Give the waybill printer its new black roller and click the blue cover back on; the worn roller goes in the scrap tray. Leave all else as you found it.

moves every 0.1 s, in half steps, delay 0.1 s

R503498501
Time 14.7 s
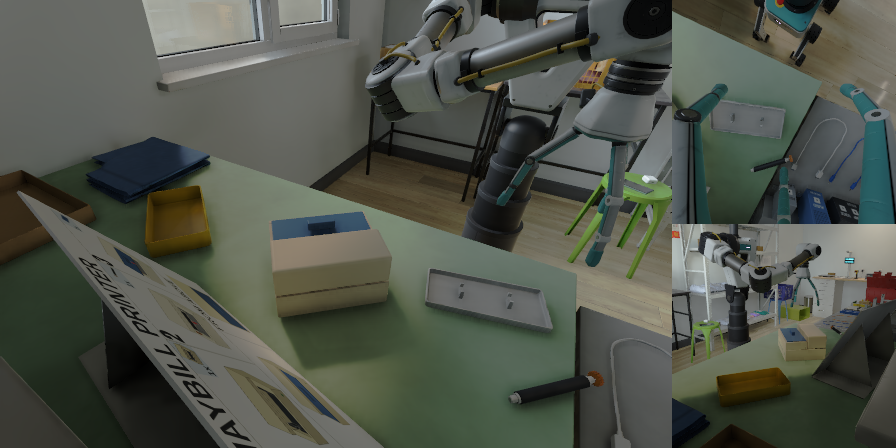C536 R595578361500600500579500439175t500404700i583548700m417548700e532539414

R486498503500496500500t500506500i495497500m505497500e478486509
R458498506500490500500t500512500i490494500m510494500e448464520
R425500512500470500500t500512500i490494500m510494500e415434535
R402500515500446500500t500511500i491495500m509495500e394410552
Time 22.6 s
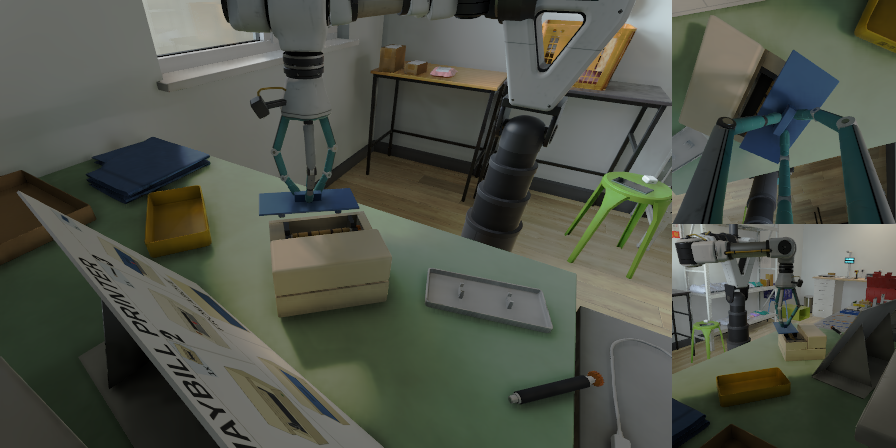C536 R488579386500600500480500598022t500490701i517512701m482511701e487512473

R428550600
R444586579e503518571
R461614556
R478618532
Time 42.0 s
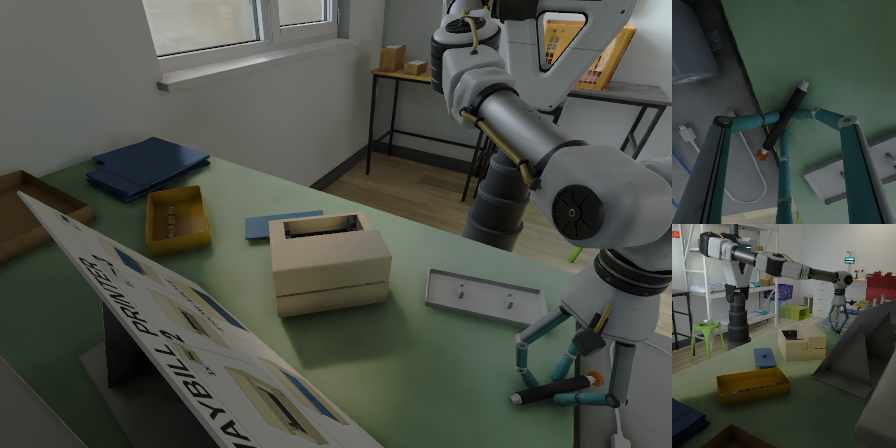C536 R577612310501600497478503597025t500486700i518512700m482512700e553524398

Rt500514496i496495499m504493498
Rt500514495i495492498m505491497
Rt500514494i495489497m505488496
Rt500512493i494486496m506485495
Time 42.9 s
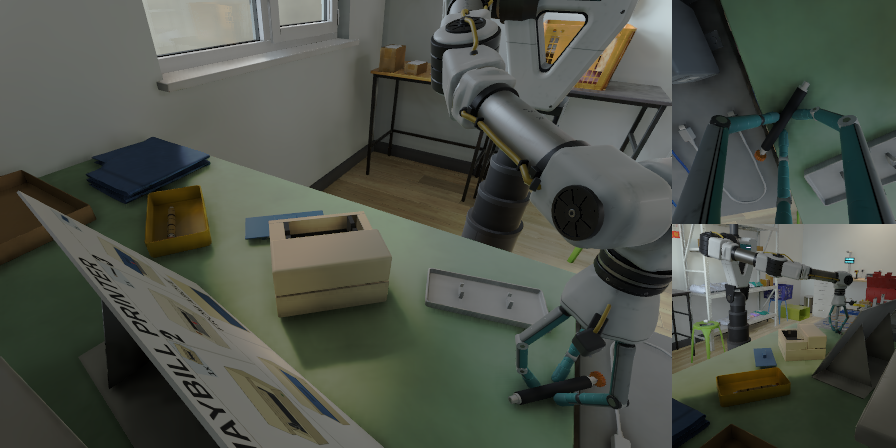C536 R577612310500600498478502597023t500486699i517510699m482509699e553524398

R502434504
R493390508498500501500
R482368518496500500500
R458362537493500499500
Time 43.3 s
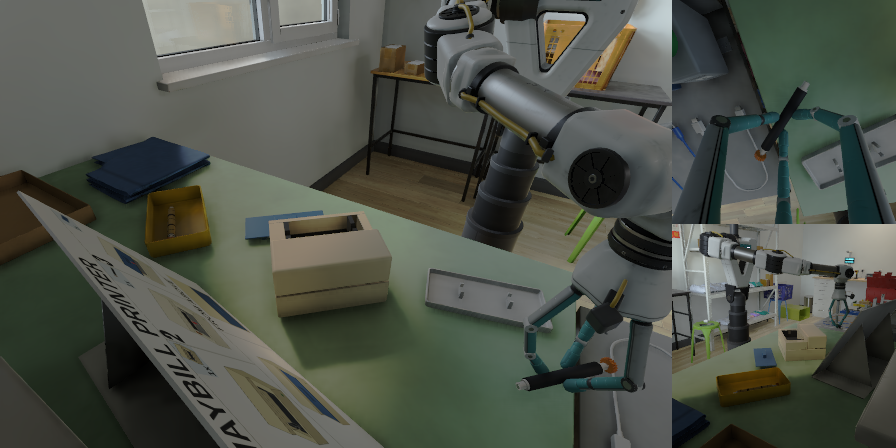C536 R576601311500600497477503597023t500486699i517510699m482509699e550520398

R435372558492500497500
R411400580492500497500
R393432594492502497500
R382462602492502497500
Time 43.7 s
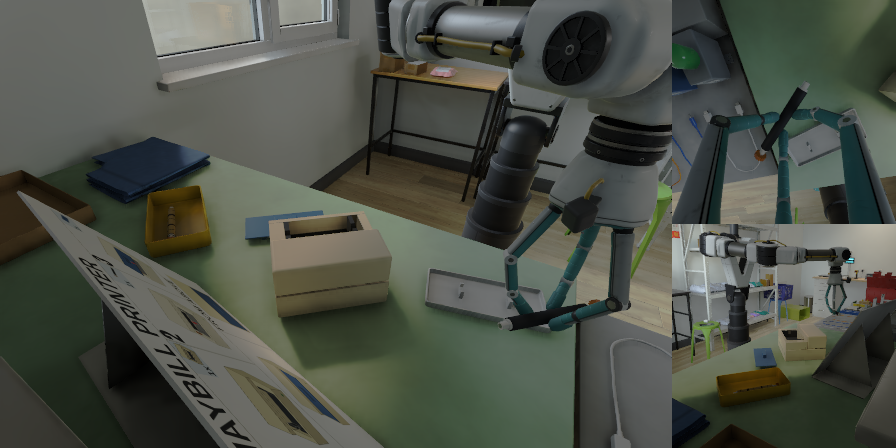C536 R565581319501600491478509597023t500486699i517510699m482509699e531512406

R377482606492502497500e375514619
R376492609492500497500
R376498609494500497500
R377498606492500497500
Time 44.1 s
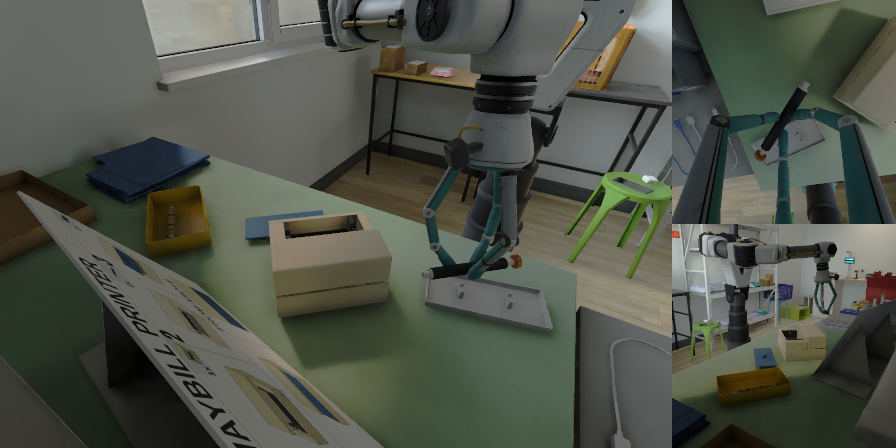C536 R545578336502599485479515597023t500486699i517510699m482509699e509512425

R377500606492500497500
R377498606492500497500
R377496606492502497500
R377500606492502497500
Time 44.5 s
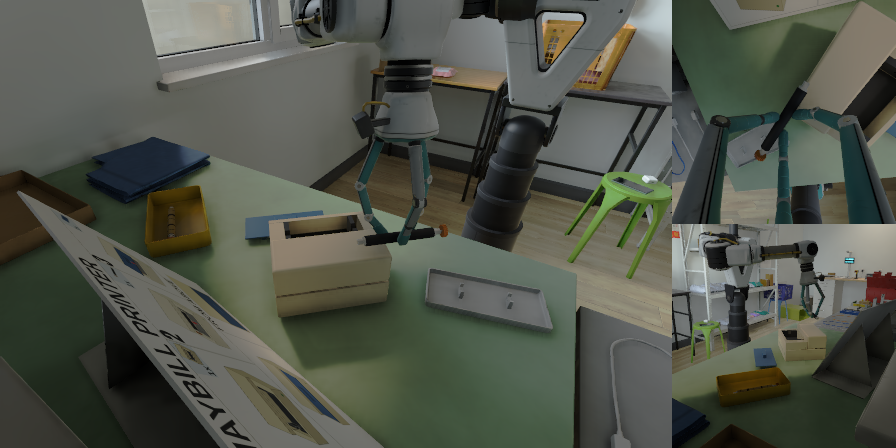C536 R524578353504598480479520596023t500486699i517510699m482509699e494514449

R378504604492502497500
R386512597
R398524586495500498500
R430536561
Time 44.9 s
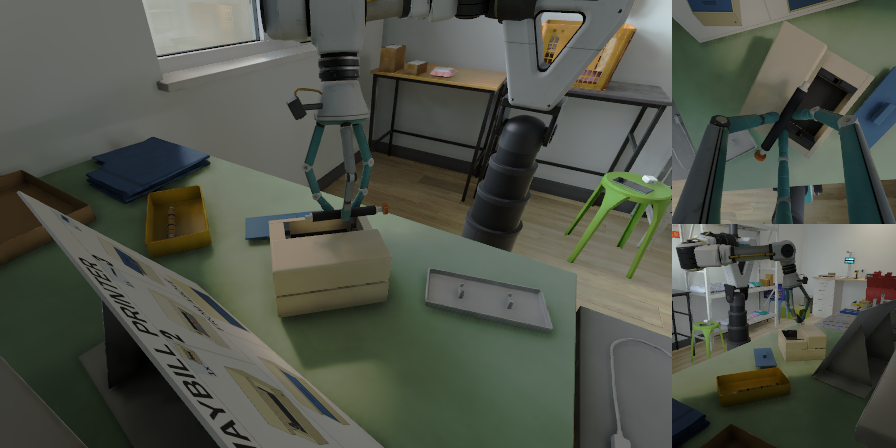C536 R503579369505597476480525595023t500486699i517510699m482509699e487515472

R458546537
R485536515
R496520505501500502500
hold
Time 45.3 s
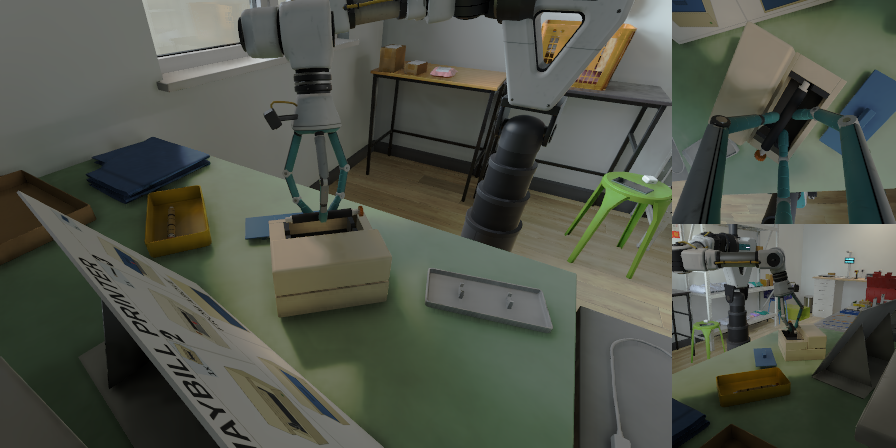C536 R496586375506597475480526594023t500486699i517510699m482509699e487518483

hold
hold
R502514504502500495500
R500528504502498490500
R500536504
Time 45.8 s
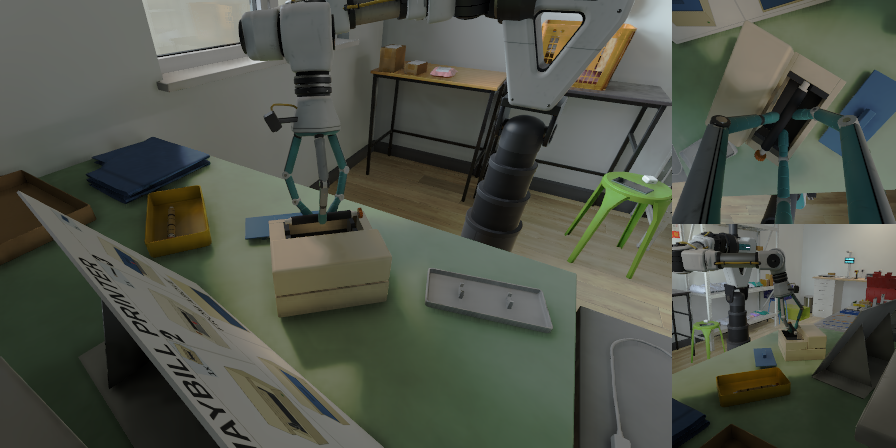C536 R496587376506597475480526595023t500486699i517510699m482509699e487518483

R499532503
R501522502
R503514501
R500506500
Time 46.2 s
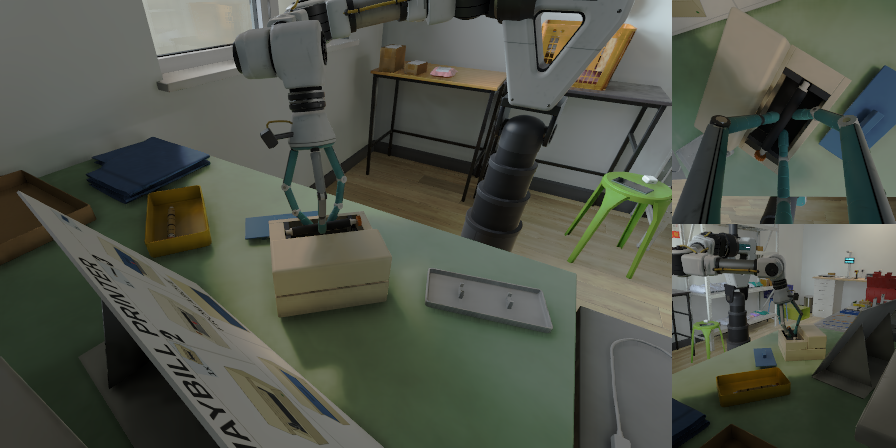C536 R496593376510597476480526595023t500486699i517510699m482509699e487521483

R499502498
R500504500499500503500
R504508500499500507500
R505512502498500510500
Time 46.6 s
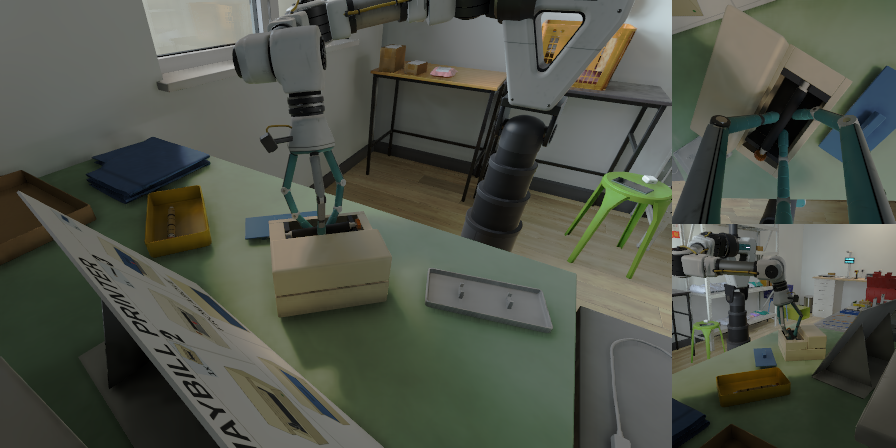C536 R495594376510596476480526595023t500486699i517510699m482509699e487521483

R507514501498500510500
R505510502
hold
hold
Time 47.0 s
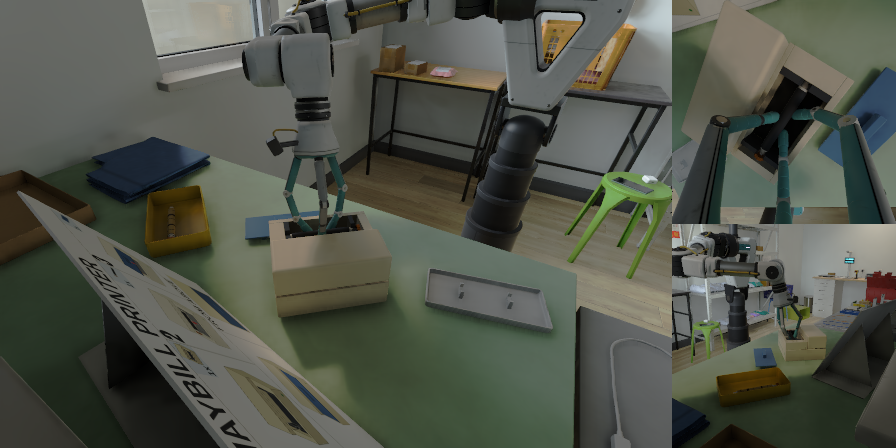C536 R495597376505597475479526594023t500486699i517509699m482509698e487522483

hold
Rt500502500i500500501m500501500
Rt500501500i500501500m500500501
Rt500499500i501500500m499500500
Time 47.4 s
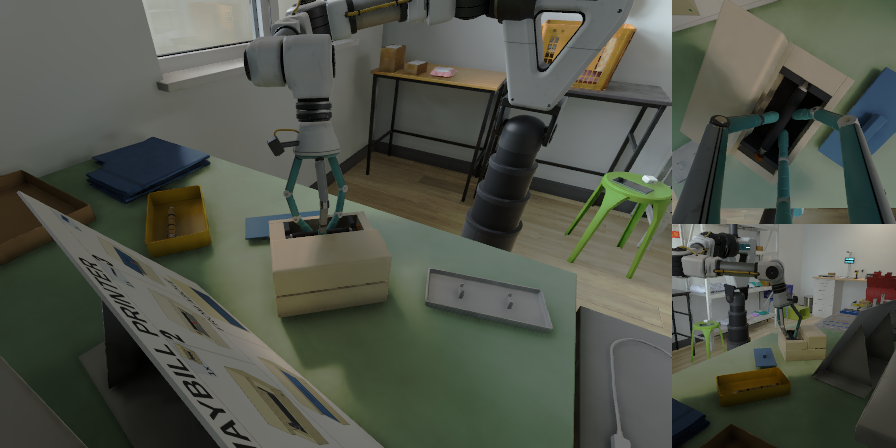C536 R495597376505597475479526594024t500485699i518510699m482510699e487522483

Rt500499500i501500500m499500500
Rt500498500i502500500m498500500
Rt500498500i503501500m497501500
Rt500497499m495502500
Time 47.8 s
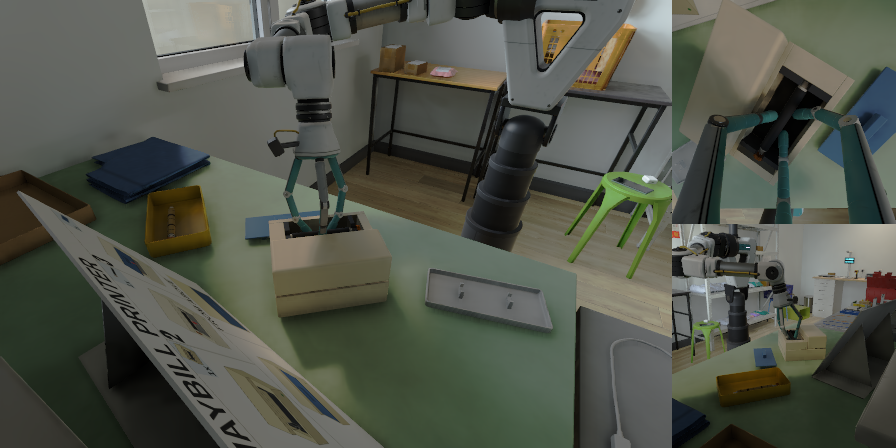C536 R495597376505597475479526594028t500482699i519511699m481510699e487522483

Ri501500500m496503500
Rt500499500m496503500
hold
R503484501m498503500
R503456501
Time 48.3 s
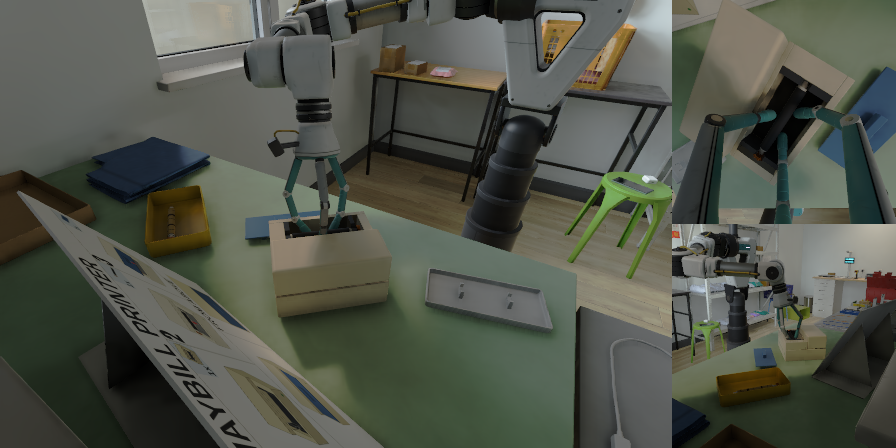C536 R495597376505597475479526594033t500480699i521511699m477511698e487522483

R497430508501500502500m499503500
R487414518504500503500t500497500i500501500m501500501
R468422543510500502500t500496500m503499501e492456520
R445440571517500502500e493460535
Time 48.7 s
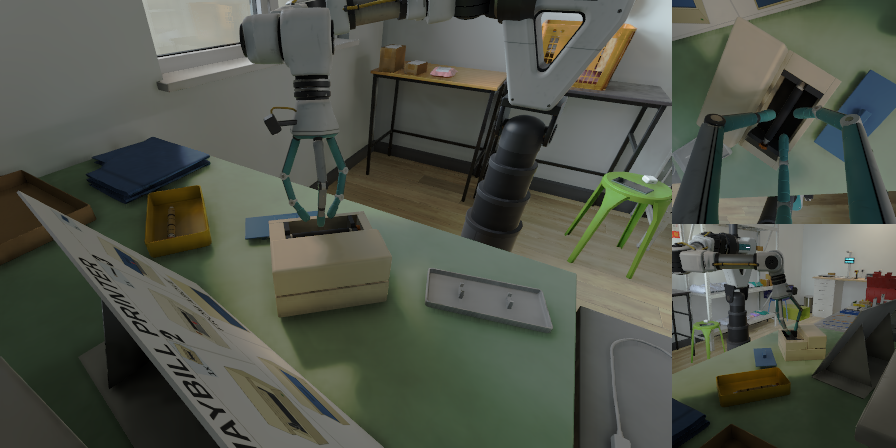C536 R494587378504597476479524595035t500478699i520511699m476513699e487518484

R426468597522502502500
R418494608524502503500i501500500
R423528603525502505500
R436562585525500505500
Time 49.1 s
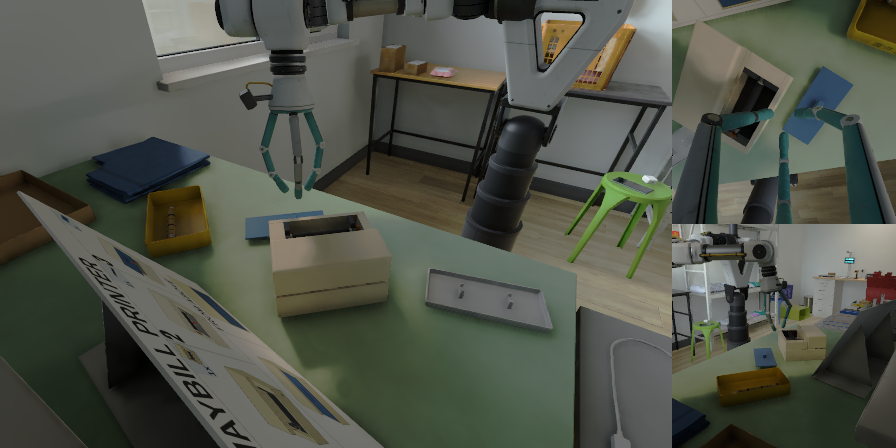C536 R482582394502599487479513597036t500476699i521512699m479512699e486513491

R456582559522500504500
R475584533517500502500
R489566517
R497540508
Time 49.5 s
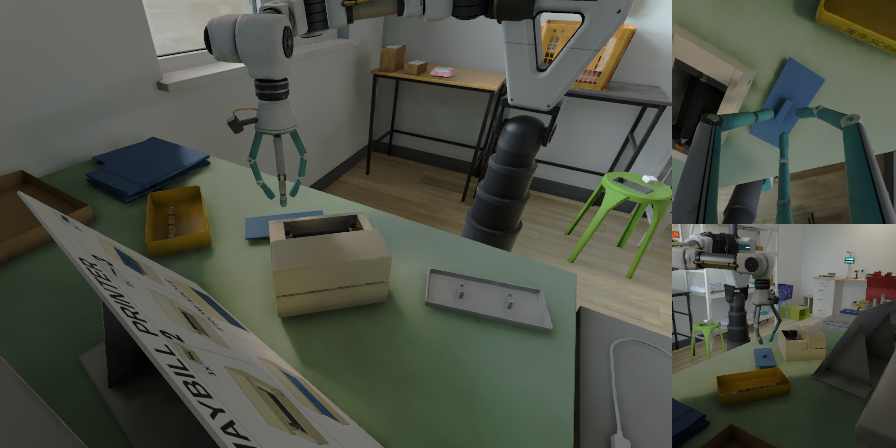C536 R474595404501600499479502598036t500476699i521512699m479512699e486515493

hold
R503502501501500502500
R504498498
hold
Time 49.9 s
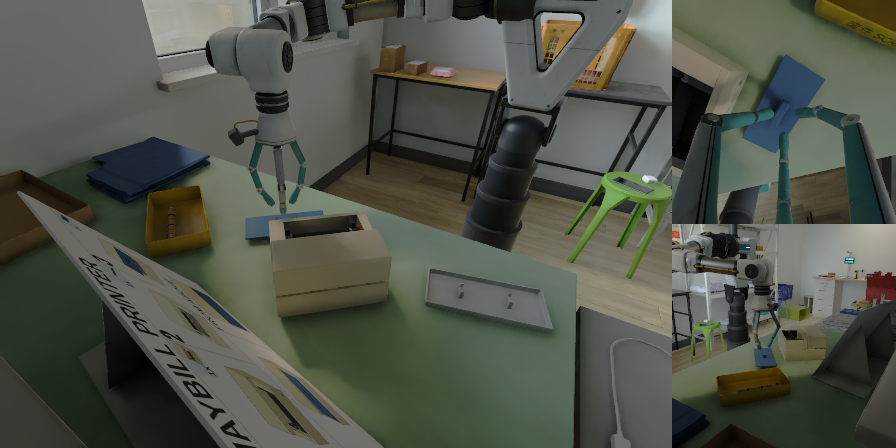C536 R473599405500600500479500598036t500476699i521512699m479512699e486517493

R504502498
R507522496
R512544494
R512552494
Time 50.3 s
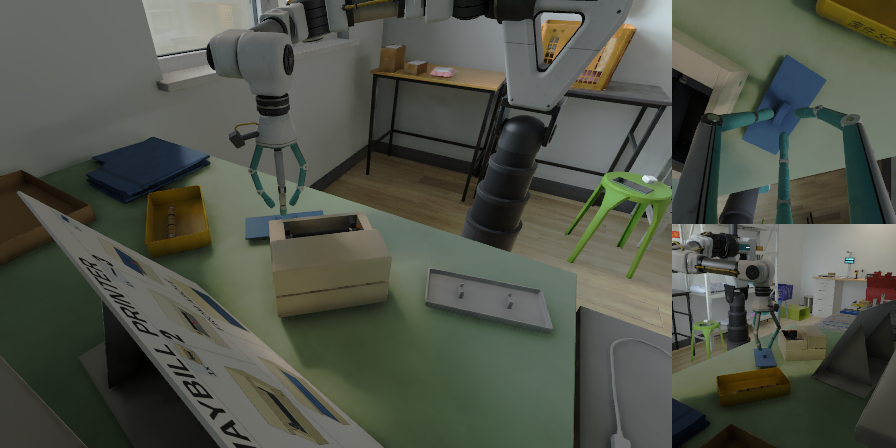C536 R474601404500600500479500598036t500476699i521512699m479512699e486517492

R508546494
R505528497
hold
hold
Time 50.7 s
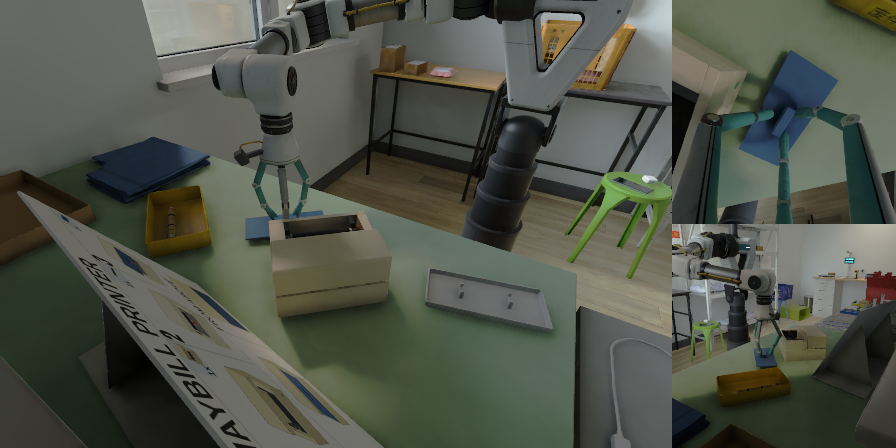C536 R475608403500600500479500598036t500476699i521512699m479512699e487520491

hold
hold
Rt500511501i496498500m504498500
hold
R502498499t500512500
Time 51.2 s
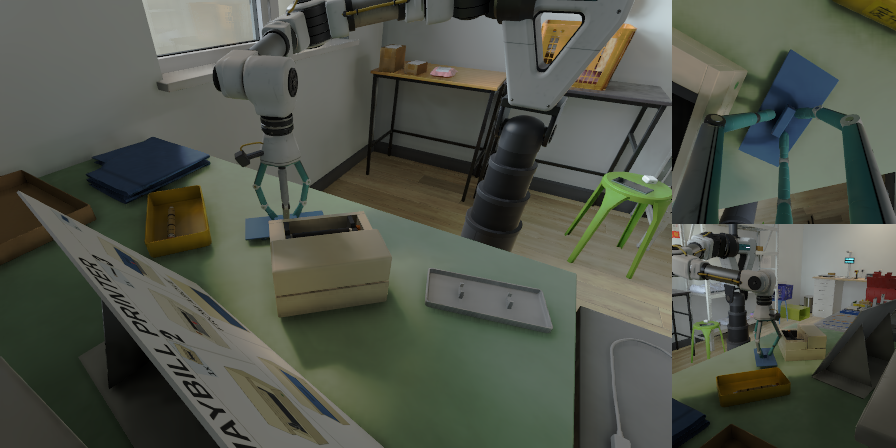C536 R475608403500600500479500598029t500482700i520511699m480512699e487520491

Rt500513499i496498500m503497500
Rt500514499i495497500m504496500
Rt500515497i494495499m506494499
Rt500515495i494492498m507491498
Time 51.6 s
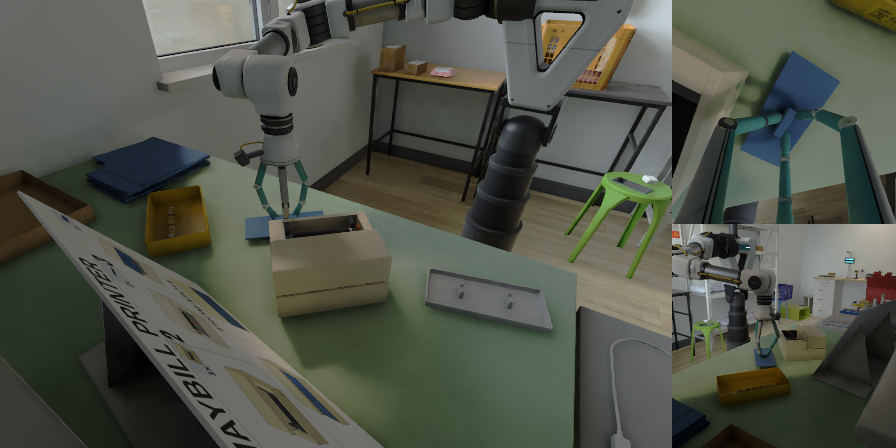C536 R475608403500600500479500598023t500491701i518513701m482513701e487520490

Rt500514493i494488497m508487496
Rt500511494i494485495m508485495
hold
hold
hold
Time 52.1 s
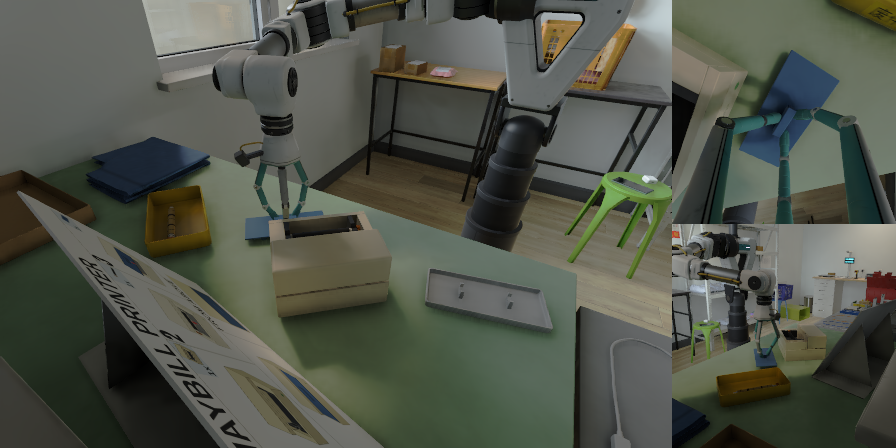C536 R475608403500600500479500598022t500489700i518510699m483510700e487520490

R503474501
R504444500
R506404495
R512378489
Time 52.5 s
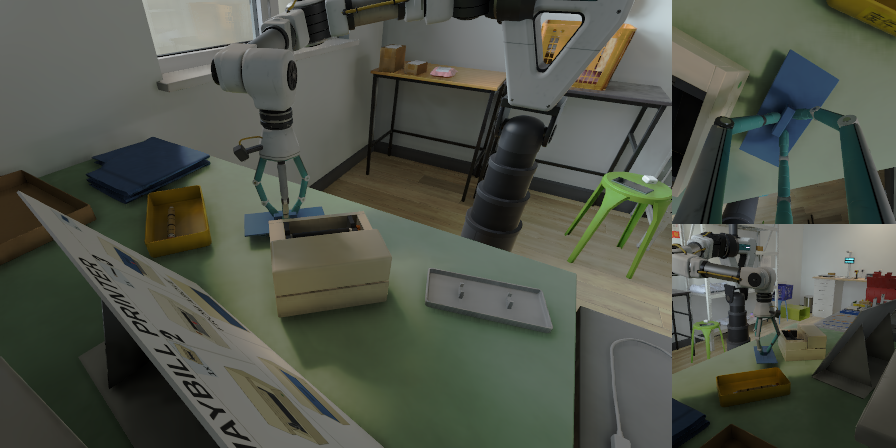C536 R475604403500600500479500598022t500488700i518509699m483510699e487519491

R524372472e494456483
R538382456
R555410431
R569440412
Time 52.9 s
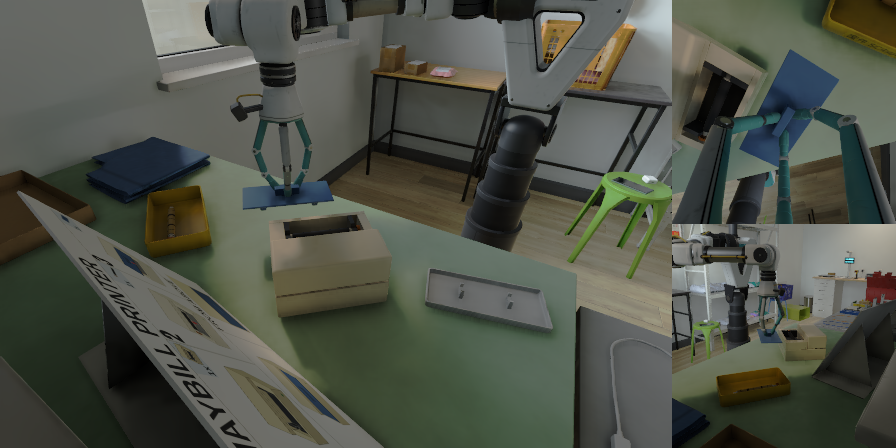C536 R479584398500600500479500598022t500488700i518509699m483510699e486513489

R581470400
R582492397
R570512414
R551522438
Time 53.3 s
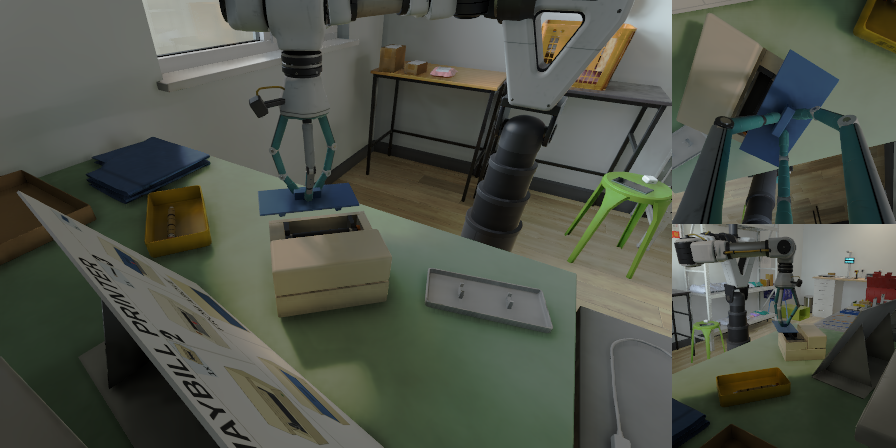C536 R491580382500600500479500598022t500488700i518509699m483510699e487511473

R530520466
R515510485
hold
hold
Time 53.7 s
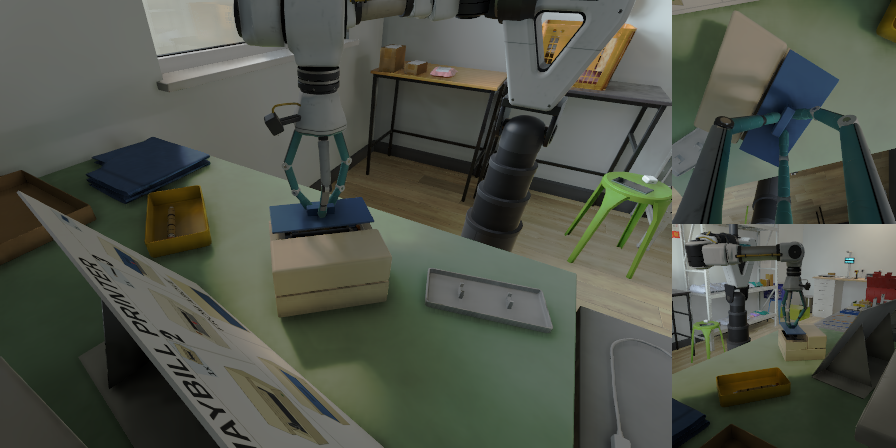C536 R496583376500600500479500598022t500488700i518509699m483510699e488513465

hold
R502512499496502497500
R502528499494504497500
R502536499
R502534499
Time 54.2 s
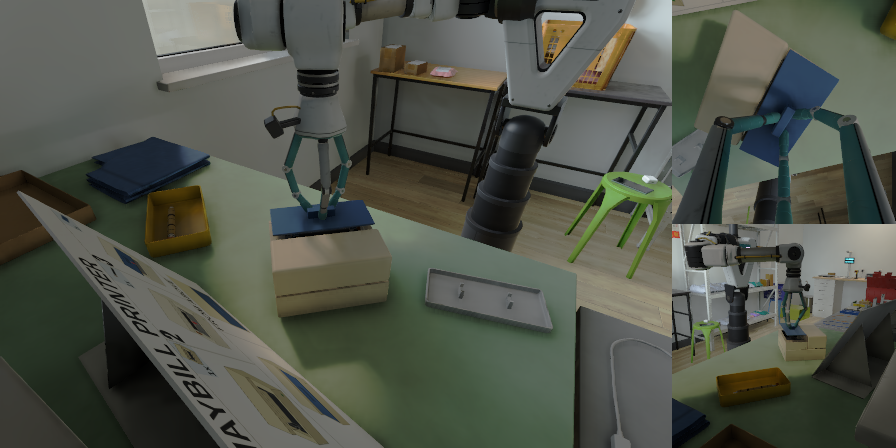C536 R496585376501600499480501598022t500488700i518509699m483510699e488515466

R504530500
R504526500
R503526501
R503526501t500504499i500501501m500500501
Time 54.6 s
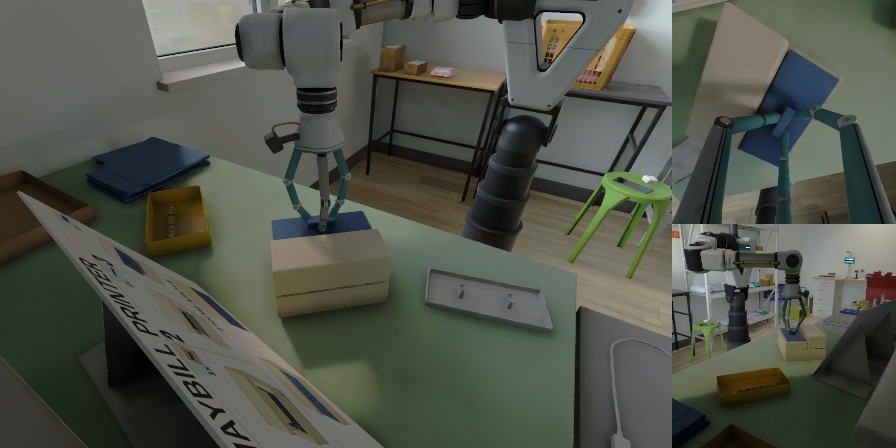C536 R496590376502600497481503598022t500488700i518509699m483510699e489517467

R503528501t500507499i499501502
Rt500510498i499501502
Rt500512498i499500503m500498502
Rt500513497i498498503m500495501
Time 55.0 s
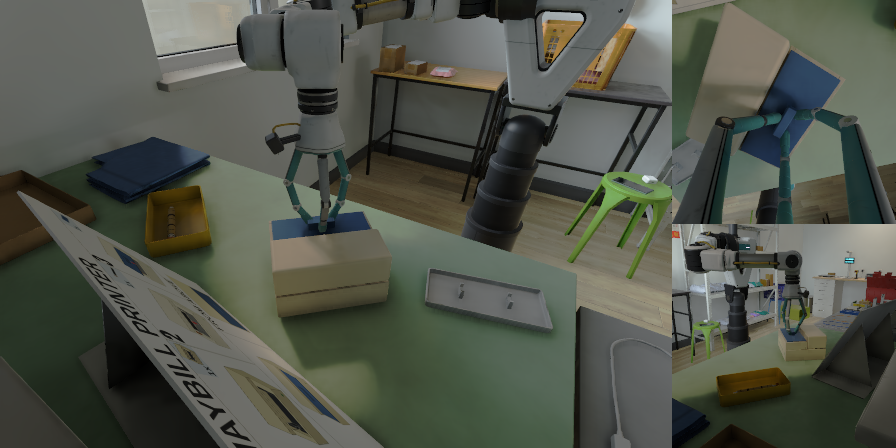C536 R496590375501600497481504598022t500490700i518512699m483512699e489517466

Rt500513497i498496503m500493502
hold
R503522505t500501499i500499500m500499500
R503508505t500500499i500500499m500500499
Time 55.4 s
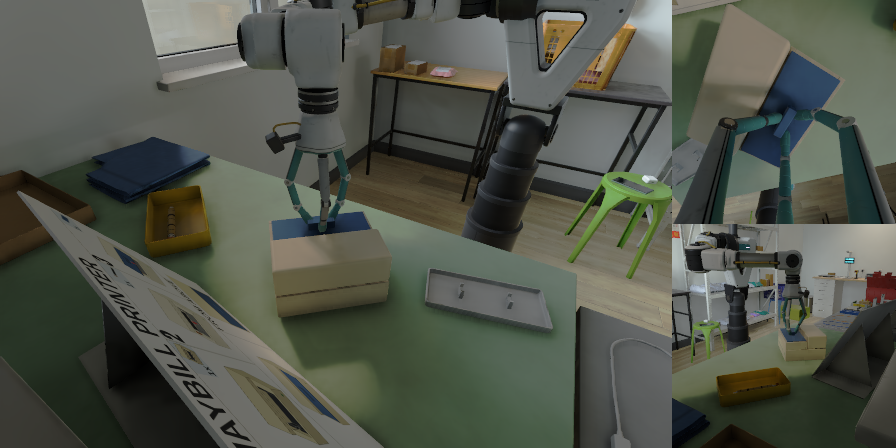C536 R496590375501600497481503598022t500490701i517512700m483512701e489517466

R503500505t500499500i501501500m499501500
R503496505t500499500i502502500m498501500
R503480505t500498500i503502500m498501500
R504458503t500498500i503502500m497502500
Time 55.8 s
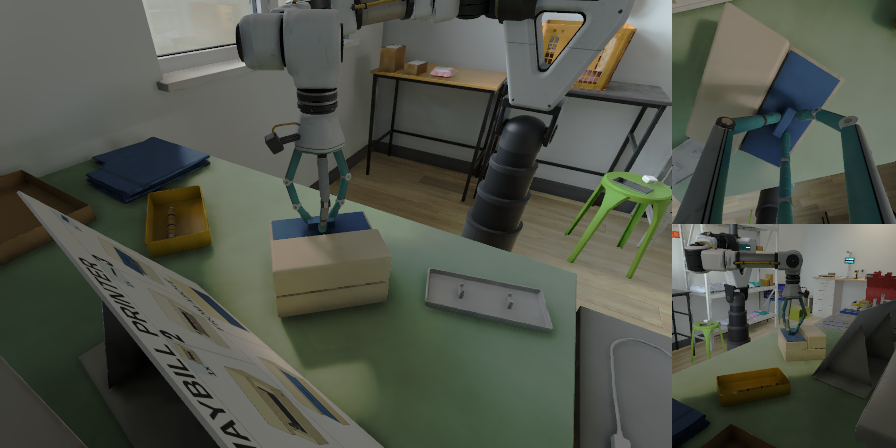C536 R496590375502600497481503598026t500488701i519513700m481513700e489517466

R502434512t500489499i507503500m493503500
R498422530t500481498i510504500m489504500
R493414556t500486499i507502500m493502500
R488406576t500495500i502500500m498500500
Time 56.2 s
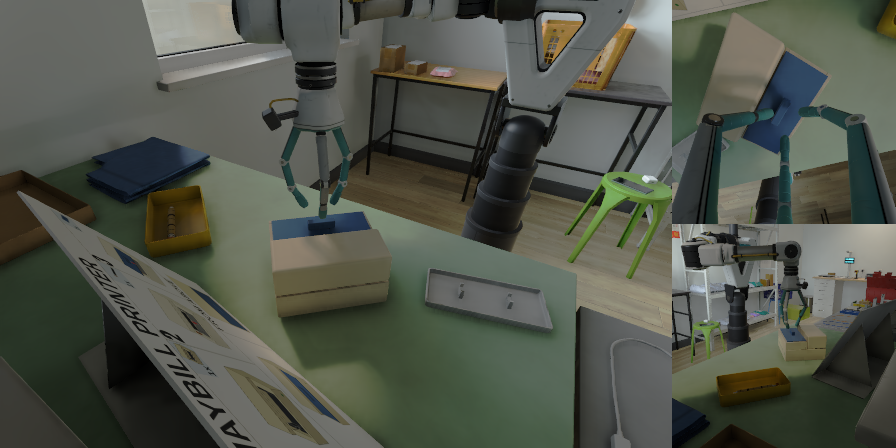C536 R495580378502600497481503598050t500471700i528517700m472517700e488514468

R486408582t500502500i498498500m502498500
R488422572502500499500i497498500m503498500
R494444550i497498500m504498500
R499470528
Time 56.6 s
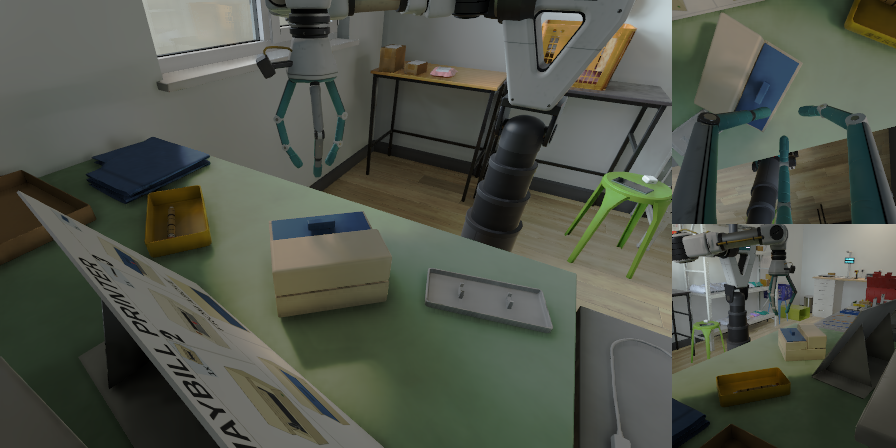C536 R493566390502600497481503598047t500471700i526515700m473516700e486508479

hold
hold
hold
hold
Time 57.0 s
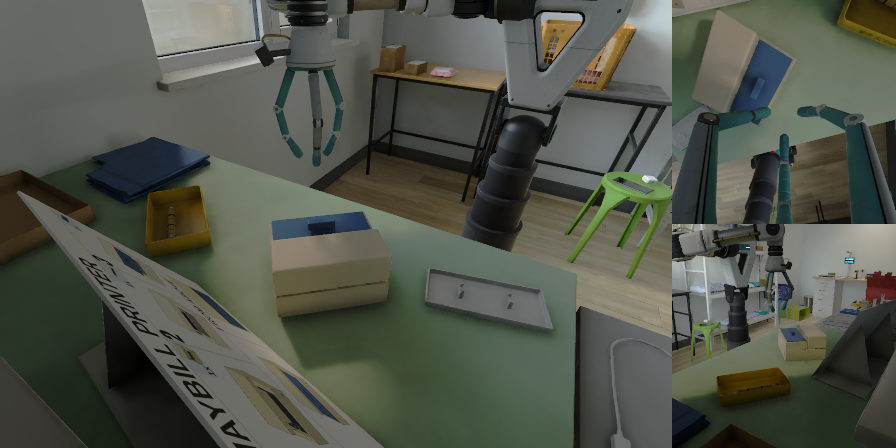C536 R492564393502600498481503598044t500471699i525515700m476515700e485507482

hold
hold
hold
hold
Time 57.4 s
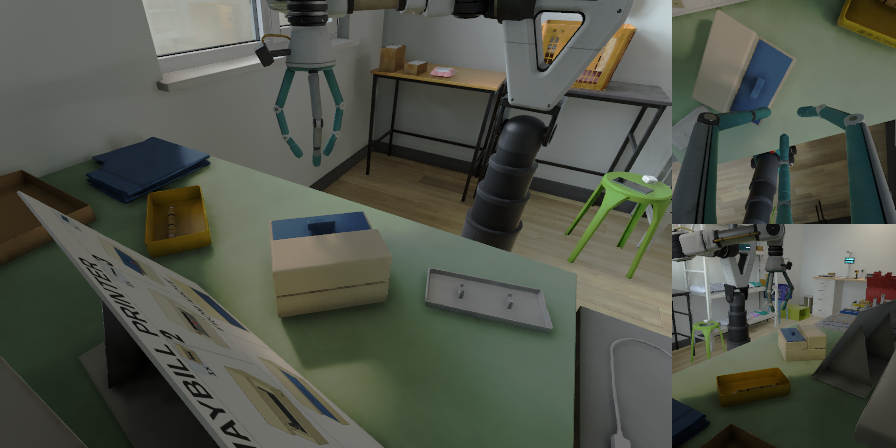C536 R492564393502600498481503598044t500471699i525515700m476515700e485507482

hold
hold
hold
hold
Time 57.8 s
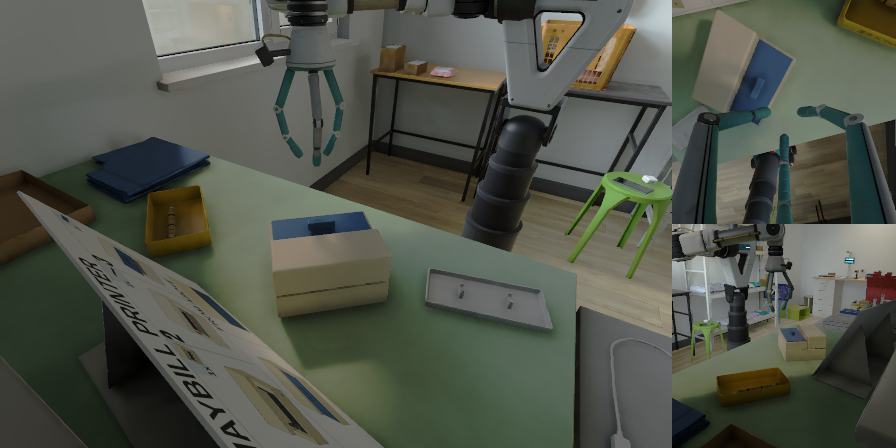C536 R492564393502600498481503598044t500471699i525515700m476515700e485507482

done
